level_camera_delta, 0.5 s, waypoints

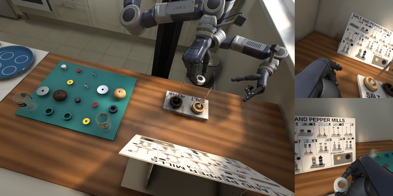R 224 402 383, 30 88 -36, -76 -1 -65, 19, tips 15 23 124, 15 70 125, 6 45 63, -11 43 56, -22 42 51. L 458 512 429, -86 50 -10, -11 0 99, 72, tips 15 12 123, 15 -106 124, 6 -44 74, -10 -40 66, -22 -39 59. Base. Camera 1463, 6 82 57, 100 -7 0

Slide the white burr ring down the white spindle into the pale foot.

R553512486500500500485t501511498i501490498m500499500r500500500l501499501 L500500500500500500499t500500500i500500500m500500500r500500500l500500501 B500500500
